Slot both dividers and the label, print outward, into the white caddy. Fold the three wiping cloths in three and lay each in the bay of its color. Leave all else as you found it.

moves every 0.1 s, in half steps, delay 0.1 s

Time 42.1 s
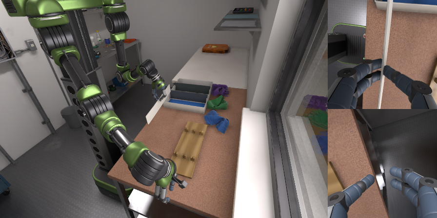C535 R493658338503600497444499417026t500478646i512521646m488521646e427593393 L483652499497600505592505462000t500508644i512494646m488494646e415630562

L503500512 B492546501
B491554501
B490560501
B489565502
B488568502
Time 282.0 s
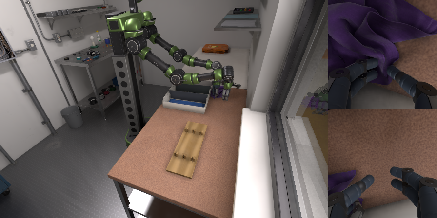C535 R607673525500600500445500416027t500477645i512522646m488522647e517632541 L597688562500600504494504400013t500515645i512486647m488486647e528620628

Lt500495500i500505500m500505500
Lt500495500i500505500m500505500
Lt500495500i500505500m500505500
Lt500495500i500505500m500505500
Lt500495500i500505500m500505500
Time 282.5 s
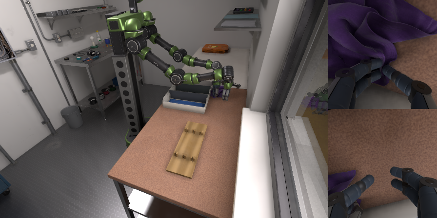C535 R607673525500600500445500416027t500477645i512522646m488522647e517632541 L597688562500600504494504400000t500508646i512492647m488493647e528620628

Lt500495500i500505500m500506500
Lt500494499i500506499m500506499
Lt500491496i500507497m500507497
Lt500478488i500517491m500518491
Lt500468479i500525486m500526485
Lt500467476i500527484m500528483
hold
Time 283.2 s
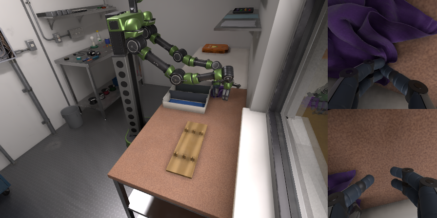C535 R607673525500600500445500416027t500477645i512522646m488522647e517632541 L597688562500600504494504400000t500505646i512495647m488496648e528620628

Lt500468477
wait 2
L496496504
L496494504
L496492504
L496492502t500469478
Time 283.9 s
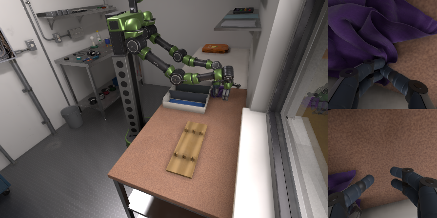C535 R607673525500600500445500416027t500477645i512522646m488522647e517632541 L597688562500600504494504400000t500505645i512496647m488496647e528620628

Lt500478485i500518489m500518489
Lt500498496i500500497m500500497
Lt500512500i500488500m500488499
Lt500515501i500485501m500486500
Lt500515502i500486501m500486501
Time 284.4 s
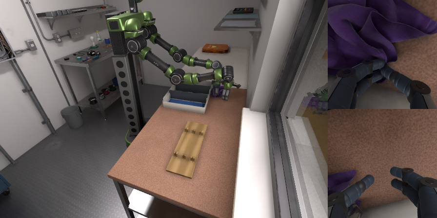C535 R607673525500600500445500416027t500477645i512522646m488522647e517632541 L597687562500600504494504400000t500507644i512493645m488493646e528620628

Lt500506501i500494501m500493501
Li500499500m500498500
Lt500503500i500497500m500497500
L498496506
L499496508500502500500
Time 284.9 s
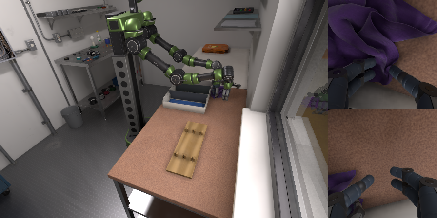C535 R607673525500600500445500416027t500477645i512522646m488522647e517632541 L597687562500600504494504400024t500521646i512480647m488480646e528620628

L501498512502504500500
L501500512502506500500
L501504510
L499506508
L496508506
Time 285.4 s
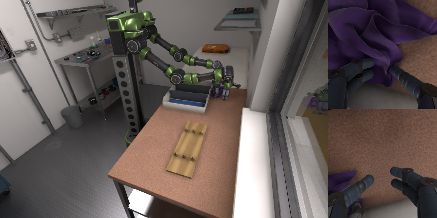C535 R607673525500600500445500416027t500477645i512522646m488522647e517632541 L598688564500600505491505400028t500523646i512478647m488478647e529619629

L496508504
hold
hold
hold
Lt500497501i500504500m500504500
Lt500496501i500505500m500505500
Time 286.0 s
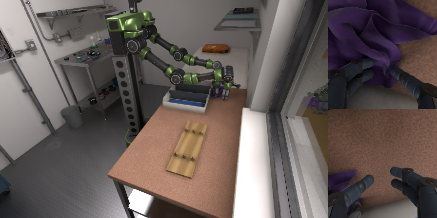C535 R606673525500600500445500416027t500477645i512522646m488522647e517632541 L598688564500600504491504400027t500522645i512478647m488478647e529618628

Li500505500m500505500
Lt500501500i500505500m500505500
L497508508502500500500t500501500i500505500m500505500
Li500505500m500505500
L497506508i500506500m500505500
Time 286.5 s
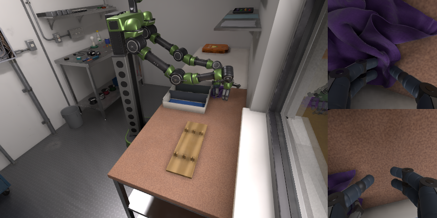C535 R606673525500600500445500416027t500477645i512522646m488522647e517632541 L598688563500600504491504400019t500521645i512485647m488485647e529618628

Li500506500m500505500
Li500506500m500505500
Li500506500m500505500
Li500506500m500505500
Li500506500m500505500
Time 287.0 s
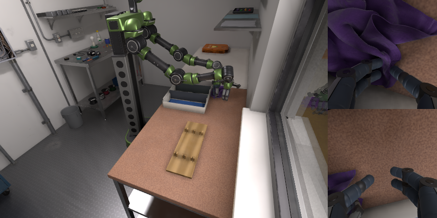C535 R606673525500600500445500416027t500477645i512522646m488522647e517632541 L598688563500600504491504401012t500522645i512493647m488492647e529618628

Li500505499m500506500
Lt500494498i500505497m500505498
Lt500481493i500514493m500513493
Lt500470485i500521487m500520487
Lt500472484i500521487m500520487
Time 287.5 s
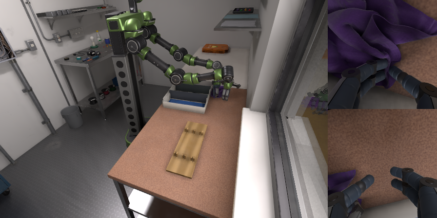C535 R606673525500600500445500416027t500477645i512522646m488522647e517632541 L598689564500600504491504401000t500516644i512502645m488501645e529618628

Lt500474485
Lm500518489
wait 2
L494494504
L494484504
L492466503498500500500
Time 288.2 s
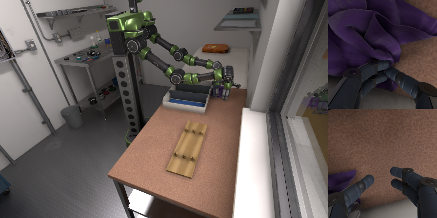C535 R607673525500600500445500416027t500477645i512522646m488522647e517632541 L598689564500600504491504401000t500514643i512503644m488503644e529618628

L492452497494500500500
L492448495492500501500
L492456495
L494470496496500500500
hold
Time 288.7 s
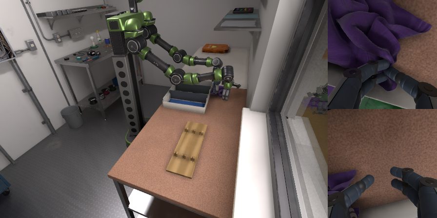C535 R607673525500600500445500416027t500477645i512522646m488522647e517632541 L597681563500600501491501400000t500514642i512503644m488503643e528622630

L496494502
hold
hold
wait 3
L496492502
L494482500
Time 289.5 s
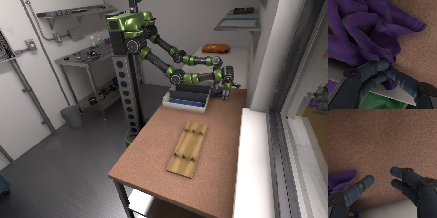C535 R607673525500600500445500416027t500477645i512522646m488522647e517632541 L597679562500600500491500400000t500514642i512503644m488503643e527623630

L492468501498502500500
L486456499498504500500
L478446503498506500500
L466444506500510500500
L455450513500514500500
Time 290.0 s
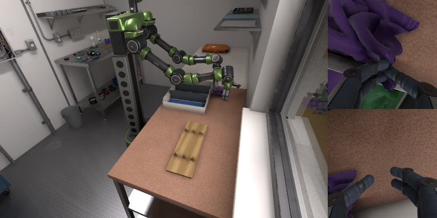C535 R607673525500600500445500416027t500477645i512522646m488522647e517632541 L595673562500600500489500401000t500514642i512503644m488503643e526624630

L443462518500518500500
R498498506 L437478524500520500500
R501498514 L435488524500522500500t500475486
R506498528 L441496524500520500500
R511498539 L447500519500518502500
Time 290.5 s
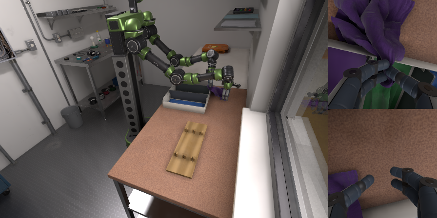C535 R607673526500600500445500416027t500477645i512522646m488522647e517632541 L584665565501600499477499403000t500514642i512503644m488503643e521633633

R513496553 L461502517500512502500
R516498561 L473500512500508502500
R516498561 L484500507500504500500
R513498553
R509496542502500500500
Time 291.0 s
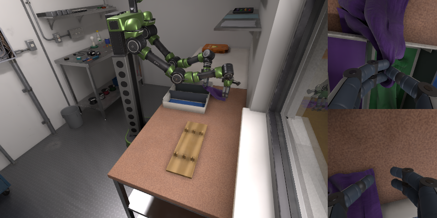C535 R610673536500600500445500416027t500477645i512522646m488522647e518632546 L576666568500600499468499405000t500514642i512503644m488503643e516639635

R506496528
R501498516
hold
R498498504
hold
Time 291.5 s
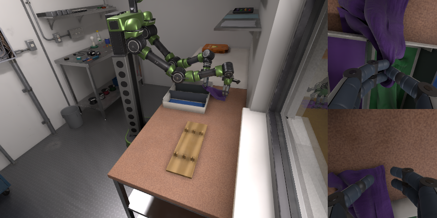C535 R612673542500600500445500416027t500477645i512522646m488522647e519632548 L576666568500600499467499405000t500514642i512503644m488503643e516639635

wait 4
L500498502
hold
hold
hold
R495512514498496500500t500498500i500502500m500502500 L500500506496500502500
R490528529496494502500 L505500508490500505500
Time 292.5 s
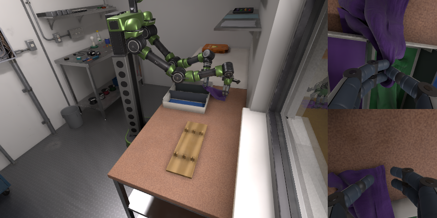C535 R612673542500600501445501416027t500477645i512522646m488522647e519632548 L576666568500600499467499405000t500514642i512503644m488503643e516639635

R487550545496490502500t500498500 L509500513484502507500
R487562549494488502500 L511500515481502509500
R488566539 L509500515481502509500
R493558520 L507500514482500507500
R497542508 L503500508
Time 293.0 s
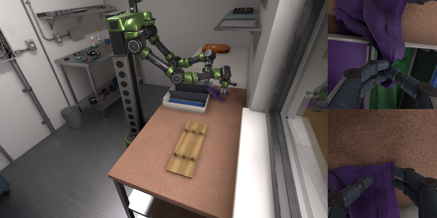C535 R610685549499600497451497413031t500475645i512524647m488524647e517635553 L578666570494599488467486407000t500514642i512503644m488503643e518640638

R496526502
R498510502 L498498502498500500500
L498498502
hold
Rt500499501
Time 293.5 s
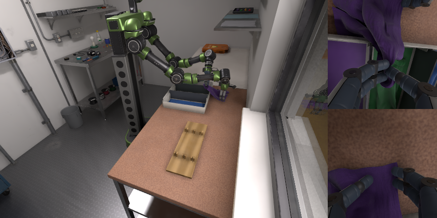C535 R610689550499600498451497413031t500476645i512524647m488524647e517636553 L579666571493598484467483407000t500514642i512503644m488503643e518641640

hold
R496504500
Rt500503501i500496500m500496500
Rt500504500i500495500m500495500
R496506500t500505500i500495500m500495500
Rt500501500i500495500m500495500
Ri500495500m500495500
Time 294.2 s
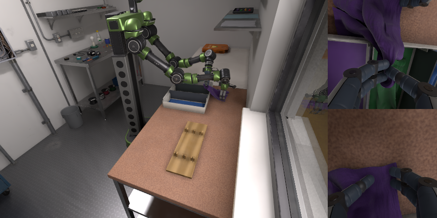C535 R610689550499600498451498413025t500478646i512520647m488520647e517636553 L579666571493598484467483407000t500514642i512503644m488503643e518641640

Rt500499500i500495500m500495500
Ri500495500m500495500
Ri500495500m500494500
Ri500495500m500494500
Ri500495500m500494500
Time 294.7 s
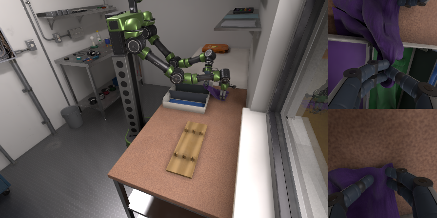C535 R610689550499600498451498413019t500476645i512512647m488513647e517636553 L579666571493598484467483407000t500514642i512503644m488503643e518641640

Ri500495500m500494500
Ri500495500m500494500
Ri500494500m500493499
Ri500494500m500493499
Ri500494499m500494499
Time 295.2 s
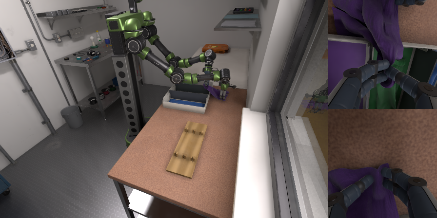C535 R610689550499600498451498413012t500476645i512505647m488506647e517636553 L579666571493598484467483407000t500514642i512503644m488503643e518641640

Rt500506498i500495497m500496498
Rt500519493i500486492m500488493
Rt500530486i500478487m500480488
Rt500528486i500480488m500480488
hold
